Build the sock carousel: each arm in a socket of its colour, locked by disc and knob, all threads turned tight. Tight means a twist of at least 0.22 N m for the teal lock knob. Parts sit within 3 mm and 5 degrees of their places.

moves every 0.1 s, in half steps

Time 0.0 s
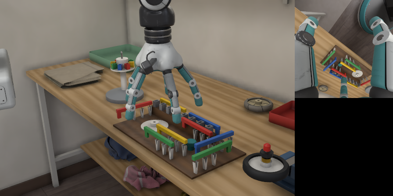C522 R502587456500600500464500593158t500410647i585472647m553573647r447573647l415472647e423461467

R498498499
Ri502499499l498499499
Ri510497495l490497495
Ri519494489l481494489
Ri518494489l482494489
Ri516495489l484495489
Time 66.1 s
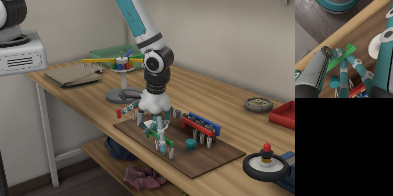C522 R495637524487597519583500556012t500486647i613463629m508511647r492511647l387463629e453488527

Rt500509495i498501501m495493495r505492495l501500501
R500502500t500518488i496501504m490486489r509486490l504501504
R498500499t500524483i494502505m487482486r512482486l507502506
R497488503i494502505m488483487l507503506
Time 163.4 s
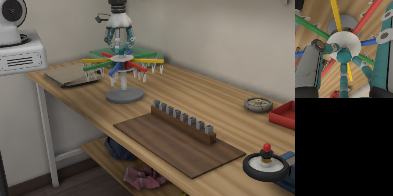C522 R466598644500600500594500534042t500471646i609464632m517524646r483524646l390464632e417467586

R499498497501396498500
R499498497501396498500i502499498
R497498497500398500500
R497498497500398500500i501500499
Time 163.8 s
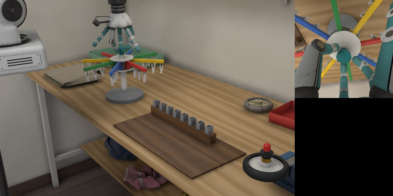C522 R466598644500600500543499590042t500471646i613463629m517524646r483524646l390464632e416467586

R499498496500396500500
R499498496500396500500
R499498497500396500500
R499498497501396498500
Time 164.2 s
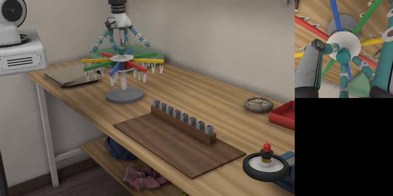C522 R466598644500600500467499594042t500471646i613464629m517524646r483524646l390464632e417467586

R499498497501398498500
R499496497500398500500
R499498497500396500500
R501498496501396498500
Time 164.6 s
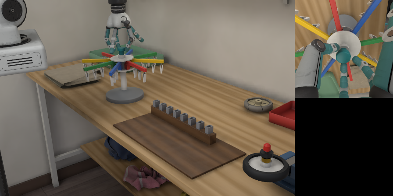C522 R466598644500600500410500543042t500471646i613464629m517524646r483524646l390464632e417467586

R501498496501396498500
R499496497500398500500
R499498497500408500500
R499498497500444500500
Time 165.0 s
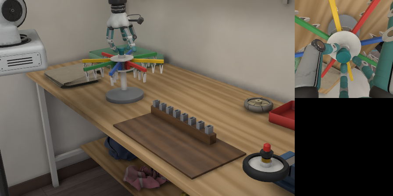C522 R466598644500600500405500470042t500471646i613464629m517524646r483524646l390464632e417467586

hold
hold
Rl497499497
R499498497501502498500t500503500m498497500r502497500
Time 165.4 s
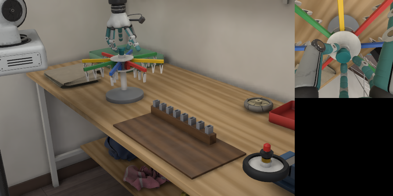C522 R466598644500600500407500462042t500471646i613464629m517524646r483524646l390464632e417467586

R500498500501504498500t500504500m497496500r503496500
R500498500500508500500t500504500
R499498497500512500500t500504500m497496500r503496500
R499498496500526500500t500504500m497496500r503496500
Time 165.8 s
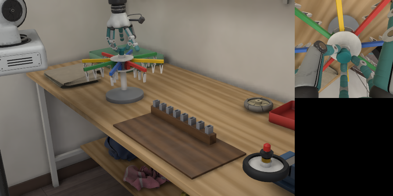C522 R466598644500600500405500468034t500475646i613464629m515520647r486520647l389464631e417467587

R499498497500546500500t500504500m497496500r499500500
R499498497500572500500t500504498m497497498r502496498l498499498
R499498497500592500500t500513493i495501504m492491494r507488493l501500500
R499500497502600501500t500521487i494502505m487485488r512482488l504501503
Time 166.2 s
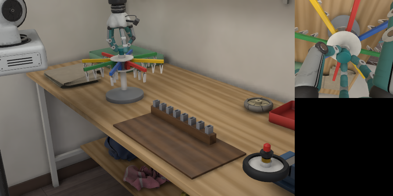C522 R466598644500600500402500518030t500477646i612464630m514518647r486520647l390464632e417467587

R499498497502600501500t500522486i494502505m486483487r513481487l506502505
R499500497500602500500i494502505m487484488r512482488l505502504
R499504497500602500500t500521487i494502505l503501502
R498506499500602500500i494502504l502501501
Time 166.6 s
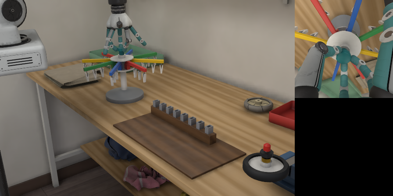C522 R466598644500600500441500581028t500478645i605466636m514517646r487519646l400467640e417467587

R499510497500602500500i494502504m486485489
R499514497500602500500i494502504
R499514497500602500500i493502504r511482489l497499498
R499514497500600500500i493502504m487484489
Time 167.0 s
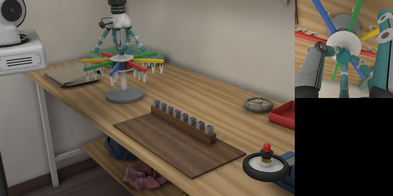C522 R466599644501600500515500599028t500478645i598468641m514517645r488519645l404469643e417467587

R499514497499600502500i493502504
R499514497501602503500i494502503
R499514497500602500500
R499514497500596500500
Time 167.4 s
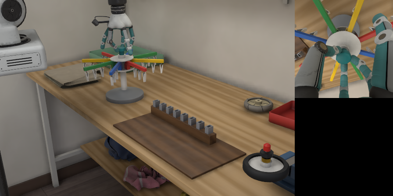C522 R466599645501600500579499561028t500478645i590471644m514517645r487519645l402468642e417467587

R499514497500580500500
R499514496500568500500
R499514497501562503500
R499514497501562503500
